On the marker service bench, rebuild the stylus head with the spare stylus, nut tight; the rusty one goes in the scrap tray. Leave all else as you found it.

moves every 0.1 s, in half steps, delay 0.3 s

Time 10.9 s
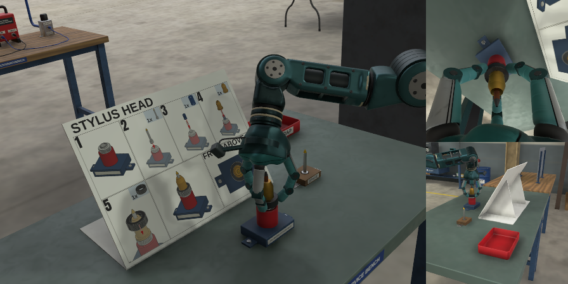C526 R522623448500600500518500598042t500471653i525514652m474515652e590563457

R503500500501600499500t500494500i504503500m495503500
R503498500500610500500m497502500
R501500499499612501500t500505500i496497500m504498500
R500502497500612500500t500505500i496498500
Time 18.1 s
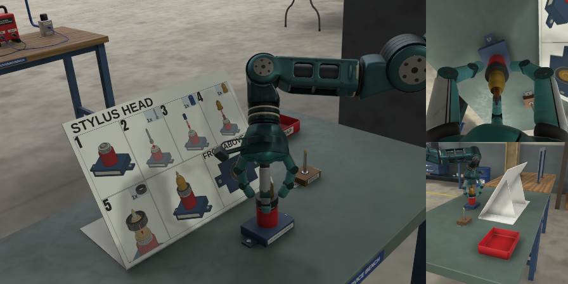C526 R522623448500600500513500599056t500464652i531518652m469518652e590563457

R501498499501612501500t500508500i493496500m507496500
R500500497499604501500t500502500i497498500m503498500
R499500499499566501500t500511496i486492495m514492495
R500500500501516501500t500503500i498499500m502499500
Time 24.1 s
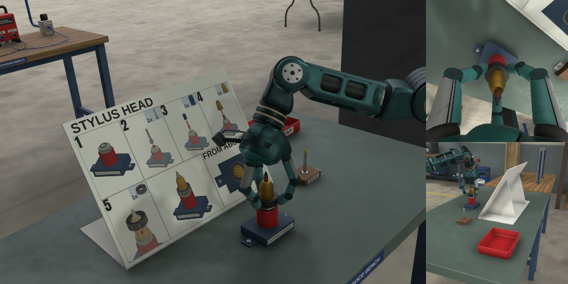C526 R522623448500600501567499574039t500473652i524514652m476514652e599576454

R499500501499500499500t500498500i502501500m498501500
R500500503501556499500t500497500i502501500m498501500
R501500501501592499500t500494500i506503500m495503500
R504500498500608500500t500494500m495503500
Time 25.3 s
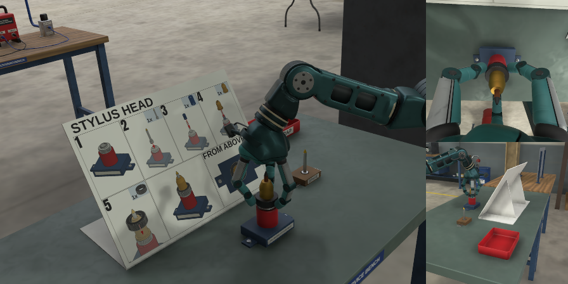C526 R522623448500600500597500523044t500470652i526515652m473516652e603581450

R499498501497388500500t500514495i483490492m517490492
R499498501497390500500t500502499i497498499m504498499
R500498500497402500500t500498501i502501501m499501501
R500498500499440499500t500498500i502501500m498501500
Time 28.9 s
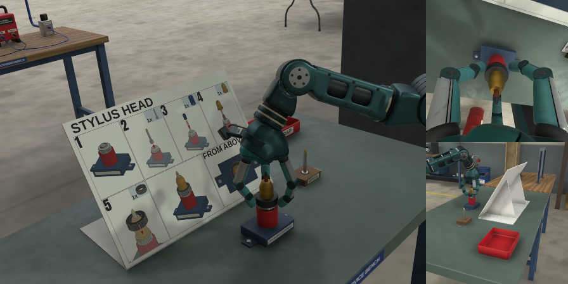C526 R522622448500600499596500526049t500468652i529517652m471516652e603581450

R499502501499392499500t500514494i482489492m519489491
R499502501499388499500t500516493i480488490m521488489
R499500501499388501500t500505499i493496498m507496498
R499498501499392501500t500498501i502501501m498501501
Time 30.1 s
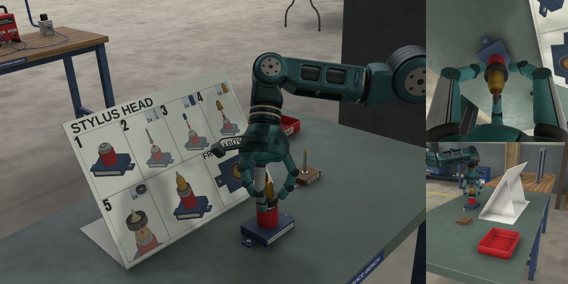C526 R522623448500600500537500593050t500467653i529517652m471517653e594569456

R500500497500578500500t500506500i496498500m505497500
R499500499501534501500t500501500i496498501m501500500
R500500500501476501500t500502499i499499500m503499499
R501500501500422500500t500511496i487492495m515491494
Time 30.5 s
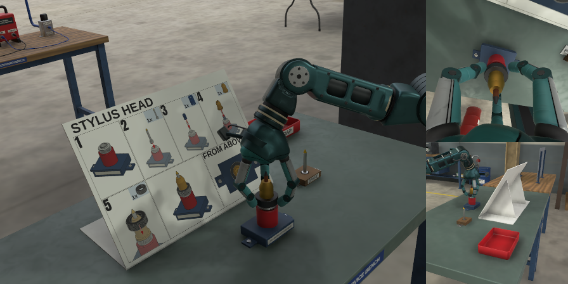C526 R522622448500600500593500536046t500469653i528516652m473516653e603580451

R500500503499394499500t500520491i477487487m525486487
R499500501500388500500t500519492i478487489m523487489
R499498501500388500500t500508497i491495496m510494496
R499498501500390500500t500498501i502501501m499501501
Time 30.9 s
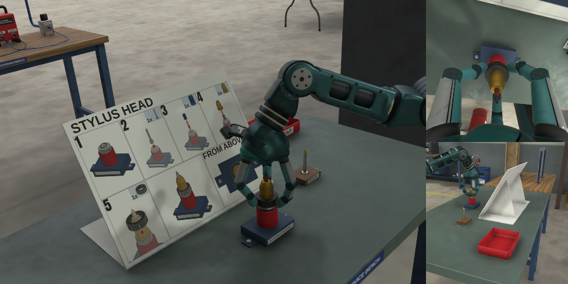C526 R522622448500600500588500547041t500471652i525515652m475514652e602579451

R500498500497418500500t500497501i502501501m498501501
R500498500497462500500t500497500i503502501m498501500
R499500501499518499500t500497500i503502500m498501500
R500500503501570499500t500496500i504502500m497502499
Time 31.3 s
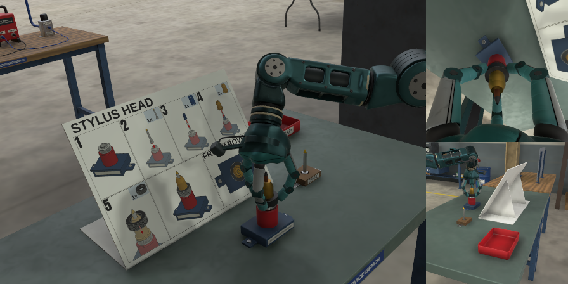C526 R522622448500600501519499598042t500471652i525515652m474515653e590564457

R503500500500600500500t500495500i505503500m495503499
R503500497500608500500m496502500
R501500499500612500500t500505500i495497500m504498500
R501500499500612500500t500505500i495497500m504498500
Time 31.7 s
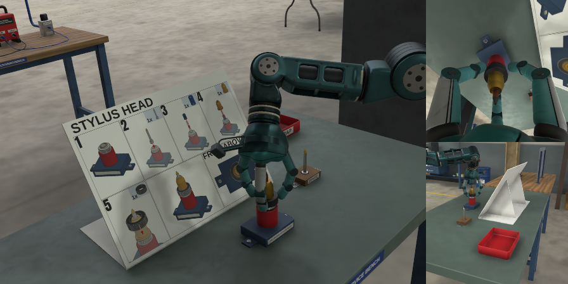C526 R522622448500600501533499594048t500468653i528516653m472516653e593568456

R500500497500588503500t500505500m504497500
R499500499501542501500t500505500i496497500m504498500
R500500500501486499500t500504500m504498500
R501500501501432499500t500503499i495497498m504498499
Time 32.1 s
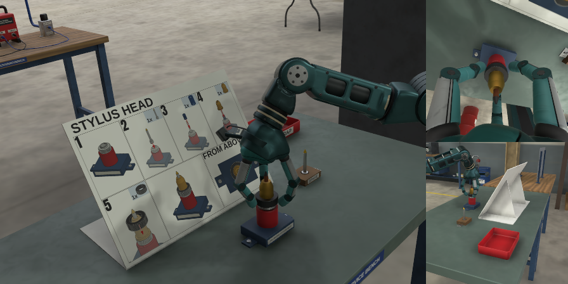C526 R522622448501600500592499540047t500469653i528516653m472516652e602580451

R501500501500398500500t500509496i487492494m512493495
R500500500500388500500t500516493i480488490m519489491
R500500500499388499500t500508497i491495496m509495496
R500498500499390499500t500499501i501501501m499501501
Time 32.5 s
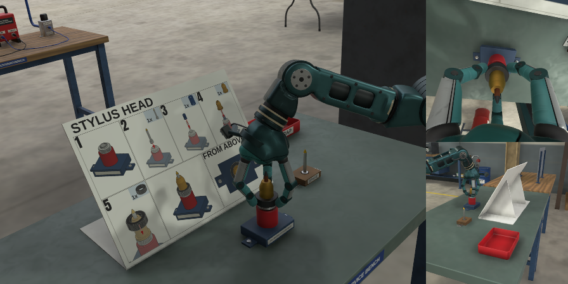C526 R522622448500600501590499543042t500471653i525515653m474515653e602579451

R500498500497412500500t500498501i502501501m498501501
R501498501497454500500t500497501i503502501m498501501
R501500501499506499500t500497500i503502500m498501500
R501500501500560500500t500497500i503502500m497502500
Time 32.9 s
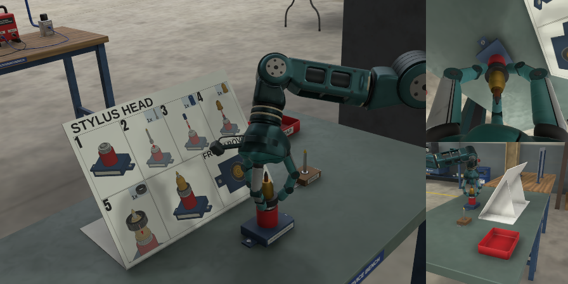C526 R522622448500600501530499595040t500472652i524514652m475515652e593568456

R501500501500596500500t500494500i506503500m494503500
R501500499500608500500m496502500
R500500497500612500500t500506499i495497499m505497499
R500500497500612500500t500506499i495497499m505497499
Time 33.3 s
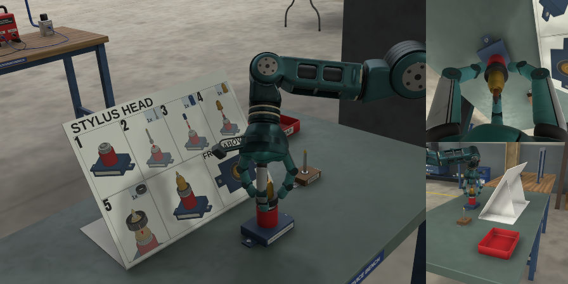C526 R522622448500600500530500595048t500468653i528516653m472516653e593568456

R500500497501594501500t500506500m505497500
R500500497501552501500t500504500i496498500m504498500
R500500500500500500500t500503499i497498499m503498499
R501500501500442500500t500513495i483490493m517490493
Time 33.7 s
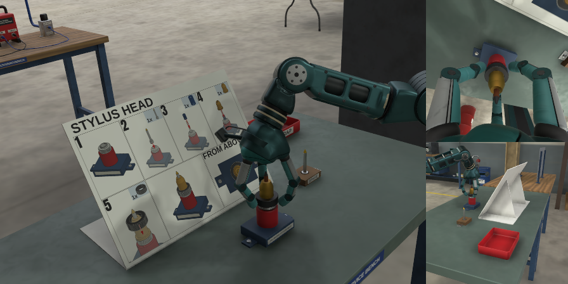C526 R522622448501600500590500543046t500469652i527516652m472516652e602579451

R501500501500402500500t500521490i473484485m527485485
R500500500500388500500t500521490
R499498501500388500500t500513495i484491493m516491493
R499498501499390499500t500501500i498499500m502499500
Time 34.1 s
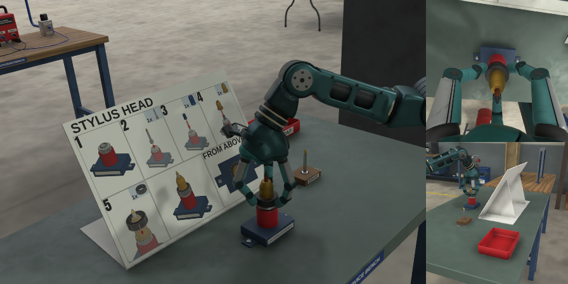C526 R522622448500600500592500540040t500472652i525514652m475514652e602580451

R500498500497404500500t500498500i501501500m499501500
R500498500497444500500t500498500i502501500m498501500
Rt500498500i502501500m498501500
Rt500497500i502501500m498501500
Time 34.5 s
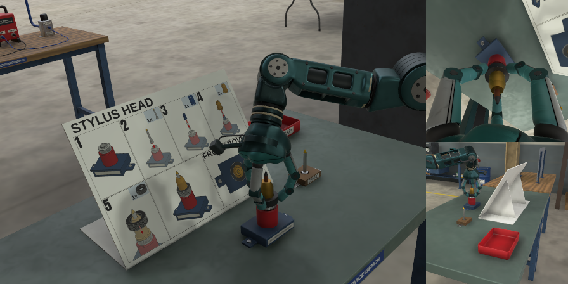C526 R522622448500600501534499594039t500472652i524514652m475514652e593568456

Rt500494500i505503500m495503500
Ri505503500
Rm497502500
R500500503500520500500t500498500
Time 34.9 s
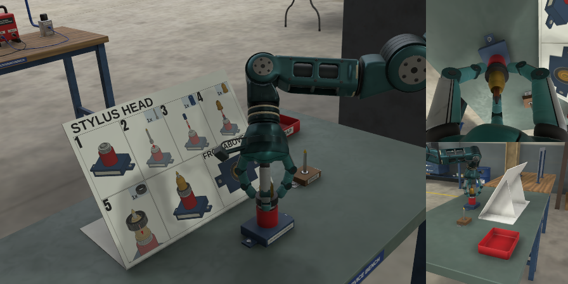C526 R522622448500600500510500600045t500469652i526515652m473516652e589562457

R500500503500562500500
R501502501500594500500
R503500497500608500500
R503498497500610500500t500503500i497498500m504498500
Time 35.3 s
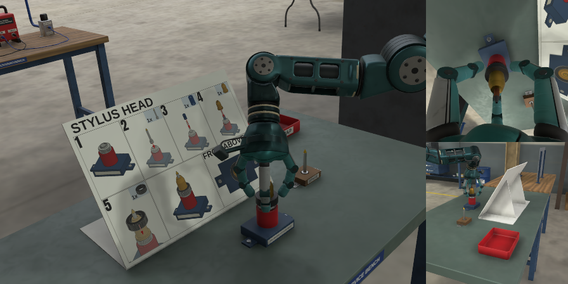C526 R522622448500600500516500599056t500464652i531518652m468518652e590563457

R500500497500612500500t500509500i492495500
R499500499501596501500t500509500i496498500m504498500
R499500499501552501500t500504500i496498500m504498500
R501500499500498500500i497498500m504498500
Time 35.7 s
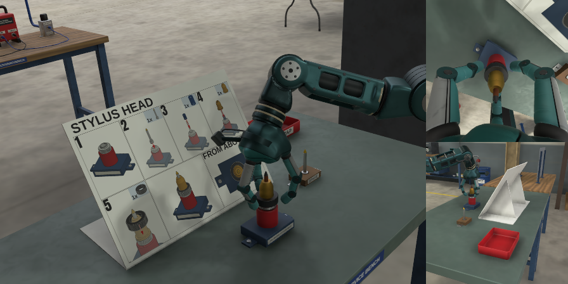C526 R522622448501600500579500561055t500464652i531518652m469518652e600577453

R503500500501442499500t500498500m504498500
R501500501501404499500t500508498i491495497m509495497
R499500501500388500500t500519493i480488490m520488490
R497500500497388500500t500513496i486492494m513492494
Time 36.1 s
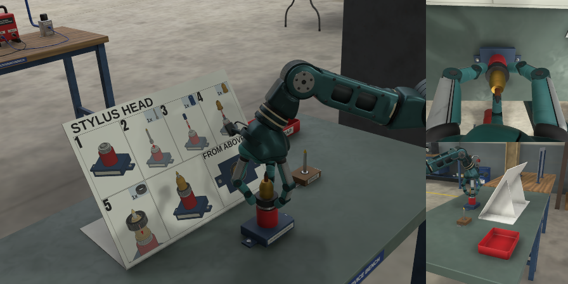C526 R522622448500600500595500532043t500470652i525515652m474515652e602580451

R499500501497390500500t500500499i499499500m501499500
R500498500497404500500t500497500i502501501m498501501
R500498500499444499500t500496500i503502500m497501500
R499500499499496499500t500497500i503502500m497502500
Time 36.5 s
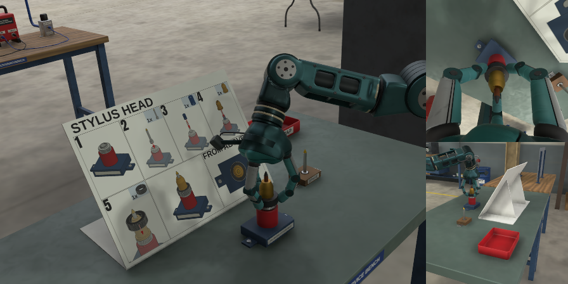C526 R522622448500600501543499590040t500471652i524514652m475514652e594569456

R500500500500550500500t500497500i503502500
R501500501500590500500t500496500i505503500m495503500
R503500500500608500500
R501500499500612500500t500503500i497498500m503498500
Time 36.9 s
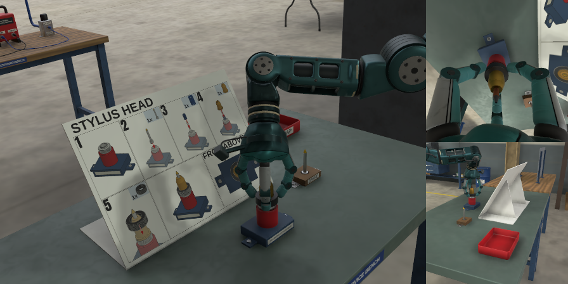C526 R522622448500600500513500599047t500468652i527515652m472516652e590563457

R501500499500612500500i496498500m504498500
R500500497500602500500
R500500497501560501500t500504500i496498500m504497500
R500500500501510501500t500504500i496498500m504498500
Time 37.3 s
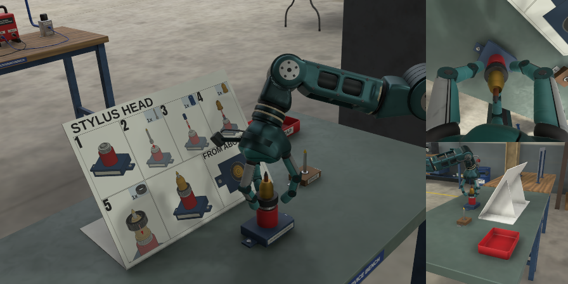C526 R522622448500600500576500564054t500465652i530517652m469518652e600577453

R501500501500452500500m504498500
R501500501501410499500i496498498m504497498
R500500500500390500500t500510496i486492494m514492494
R499500501499386499500i487493495m513493495
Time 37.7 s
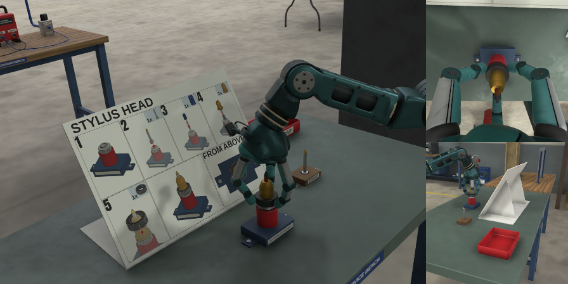C526 R522622448500600500597500525043t500471652i526515653m474515653e603581450

R499500501499388499500t500502499i497498499m503498499
R500498500497398500500t500498501i502501501m498501501
R500498500497436500500t500497501i503502501m498501501
R500498500499484499500t500497500i503502500m497502500
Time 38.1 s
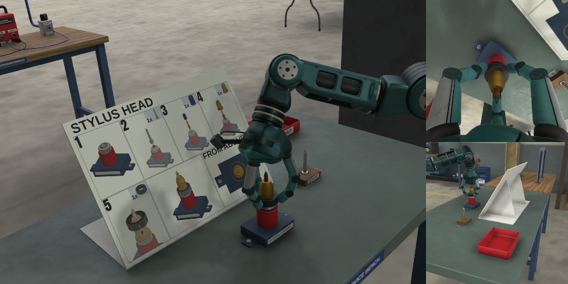C526 R522622448500600501555499583040t500471652i524514652m475514652e597573455

R500500500500542500500t500497500i503502500
R500500500500586500500t500494500i506503500m494503500
R504500498500606500500t500496500
R503500500500610500500t500503500i497498500m503498500
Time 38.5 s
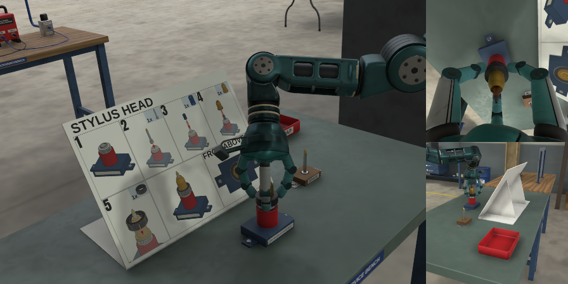C526 R522622448500600500511500599046t500468653i526515653m473516653e590562457

R501502499500612500500
R500500497500608500500t500505500
R499500499501570501500t500505500i495497500m505497500
R499500499501522501500t500502500i496498499m504498499
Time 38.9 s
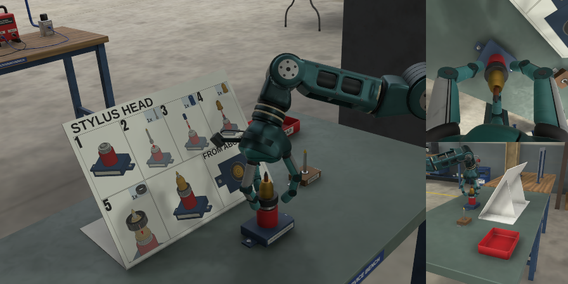C526 R522622448500600500574500568055t500465652i531518653m469518653e600577454

R500500500500462500500t500510497i487492495m514492495
R501500501500414500500t500515493i479488489m521488489
R499500501500392500500i480488490m519489491
R499498501500386500500t500511495i485491493m515492493
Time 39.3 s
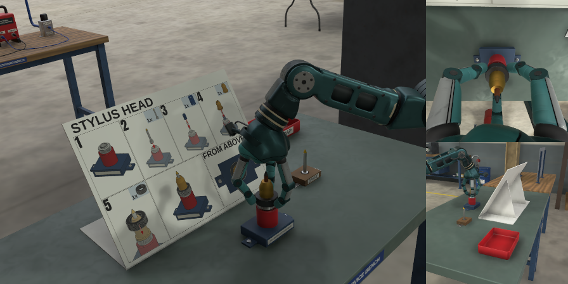C526 R522622448500600500597500523042t500471653i525515653m474515653e603581450

R499498501500388500500t500504499i494497498m505497498
R499498501497394500500t500499501i501500501m499500501
R500498500497428500500t500498501i502501501m499501501
R500498500t500498500i502501500m499501500
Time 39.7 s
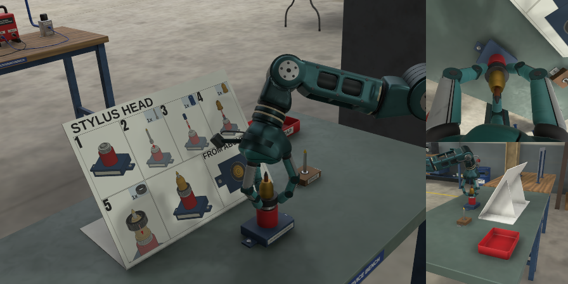C526 R522622448500600501559499581039t500472651i524514652m476514652e597574454

R500500500500528500500t500498500i502501500m499501500
R501500501501576499500t500495500i505503500m496502500
R503500500499602499500t500494500i506503500m494503499
R501498499500610500500t500501500i498499499m502499499
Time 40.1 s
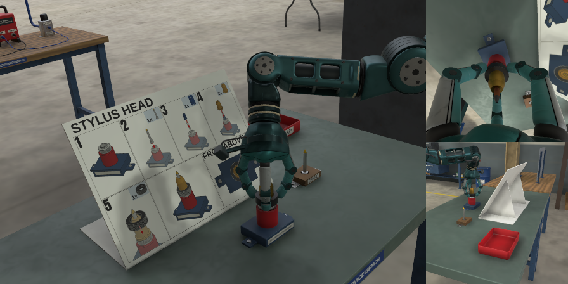C526 R522622448500600500511500599044t500470652i526515653m474515653e590563457

R501500499500612500500t500505500i495497500m505497500
R500500497500612500500t500505500i495497500m504498500
R500500497501580501500t500505500i496498500m504498500
R499500499t500506498i492495497m508495497
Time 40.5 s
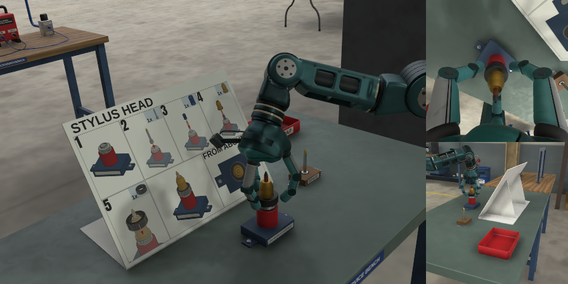C526 R522622448501600500571499571053t500465652i530517653m470518652e599576454

R500500500500474500500t500515494i480488490m521488490
R501500501500422500500t500522490i471483483m529483483
R500500500500394500500t500520491i474485485m526485486
R500500500500388500500t500517493i477487488m523487488
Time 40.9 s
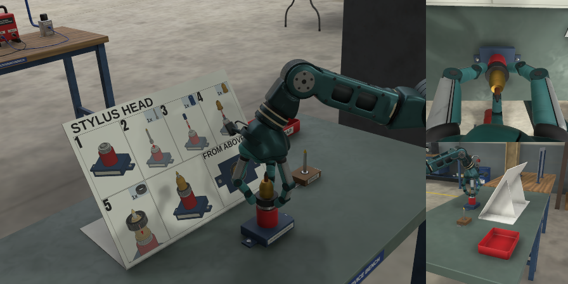C526 R522622448500600500598500522042t500471652i525515653m474515653e603581449

R499498501500388500500t500507497i489494496m511494496
R499498501499390499500t500499500i500500501m500500501
R500498500497418500500t500499500i501501500m499501500
R500498500497462500500t500498500i502501500m499501500
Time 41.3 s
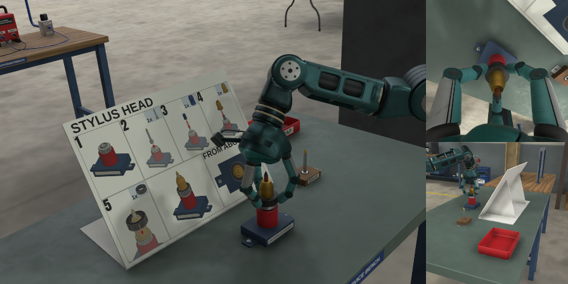C526 R522622448500600501562499578038t500473651i524514652m476514652e598575454

R501500501499518499500t500498500i502501499m499501499
R501500501501568499500t500496500i503502499m498501499
R503500500500598500500t500494500i506503500m495503499
R501500499500610500500t500494501m496503501
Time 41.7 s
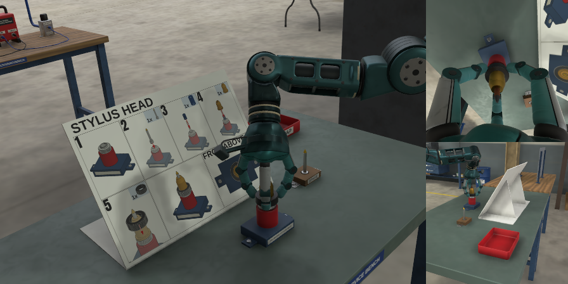C526 R522622448500600500510500599043t500471652i525515652m473515652e590563457

R501502499500612500500t500503501i497498501m503498501
R500500497500612500500i497498501m504498501
R499500499500588503500t500505500i496498500
R499498499500542503500t500505500i496497500m505497500
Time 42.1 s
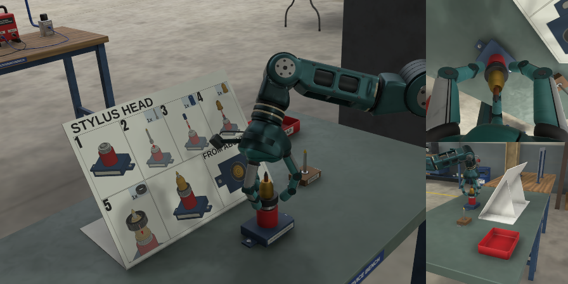C526 R522622448501600500575499566055t500464652i530518652m469518652e601578453

R501500499500486500500t500507498i491495497m509495497
R501500501501432499500t500515494i480489491m520488491
R500500503501398499500t500519491i475485486m525486486
R499500501500388500500t500517493i478487489m522488489
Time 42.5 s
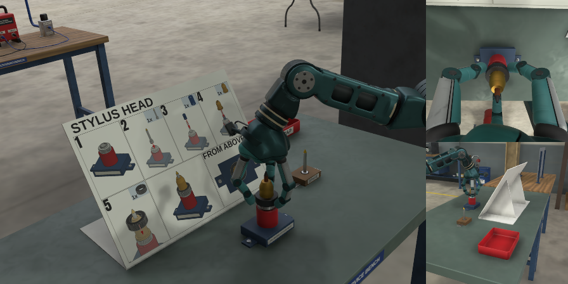C526 R522622448499600500598501522045t500470653i526515653m473516653e603581450

R499498501500388500500t500508497i489494496m511494496
R499498501500390500500t500499501i501500501m500500501
R499498501497410500500t500498500i501501500m499501500
R500498500497452500500t500498500i502501500m499501500
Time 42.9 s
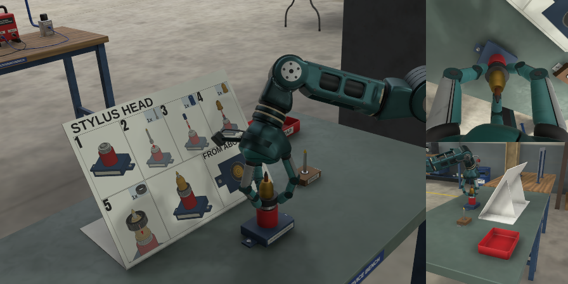C526 R522622448500600501565499576039t500473651i524514652m476514652e598575454

R500500500499486499500t500498500i502501500m499501500
Rt500497500i503502500m498501500
Rt500494500i505503500m494503500
Ri505503500
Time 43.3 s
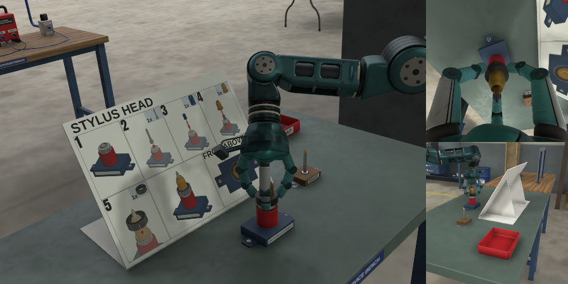C526 R522622448499600500510500599043t500470652i525515652m473515653e590563457

R501500501500506500500m497502500
R500500503500540500500
R501500501500580500500
R501500499500604500500
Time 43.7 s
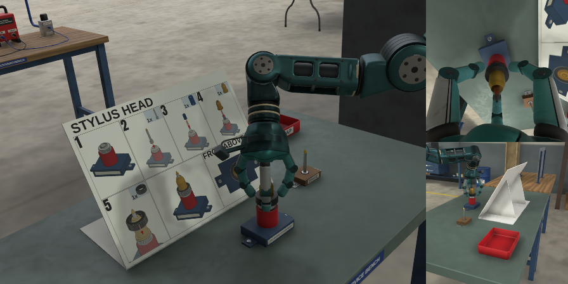C526 R522622448500600500510500600054t500465652i530517652m469518653e589562457

R501500499500610500500t500501501i499499500m502499500
R501500499500612500500t500506501i494496500m505497500
R500500497500610500500t500509500i492495500
R500500497501574501500t500506500i496498500m505497500
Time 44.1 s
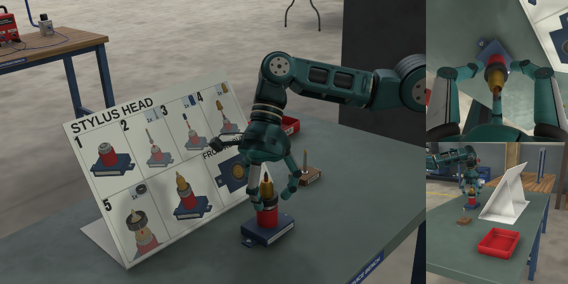C526 R522622448500600500556500583056t500464652i532518652m468518653e597573455

Rt500504500i496498500m505497500
R500502500500468500500t500504498i495497498m505497498
R501502501500418500500t500512496i485491494m514492494
R500500503500394500500t500518492i477487488m521488489
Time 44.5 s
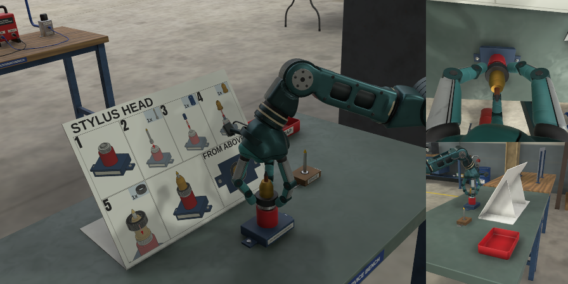C526 R522622448500600500597500524044t500471653i526515652m473516653e603581450

R499500501500388500500t500515494i482490491m517490492
R499498501500388500500t500506498i493496498m507496498
R500498503499392499500t500499501i501501501m499500501
R500498500499422499500t500498500i502501500m498501500
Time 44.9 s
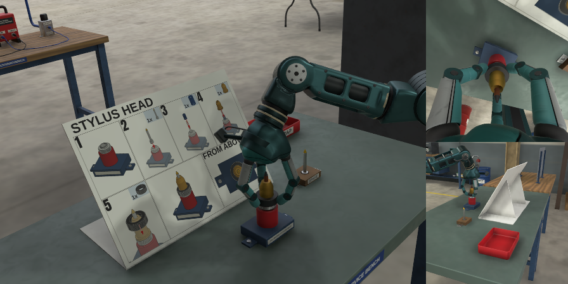C526 R522622448500600500576500565039t500472652i524514652m475514652e600577453

Rt500497500i503501500m498501500
R501500501499524499500t500497500i503502500m498501500
R501500501500574500500t500495500i504503500m496502500
R503500500500600500500t500494500i505503500m495503500
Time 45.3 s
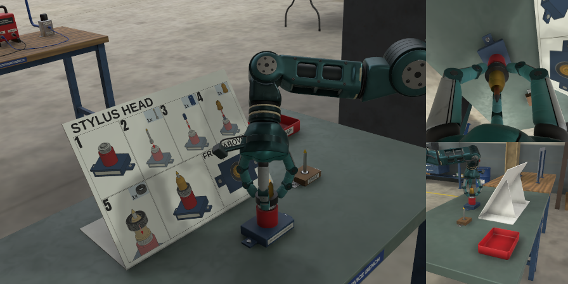C526 R522622448500600500513500599042t500471653i525515652m474515653e590563457

R501498499500610500500t500499500i501500500m499500500
R501500499500612500500t500505500i496498500m504498500
R500500497500612500500t500505500i496498500
R499500499501584501500t500505500i496498500m504497500
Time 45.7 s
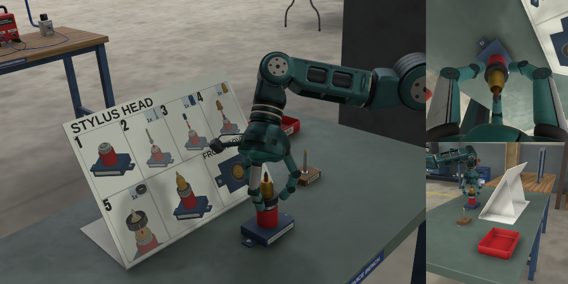C526 R522622448500600500553500585052t500466652i529517652m470517652e596572455

R499500499501538501500t500504500i496498500m504497500
R500500500500480500500t500504499i495497499m506497498
R501500501500426500500t500513495i483490493m518490492
R501500501500396500500t500521490i473485485m527485485
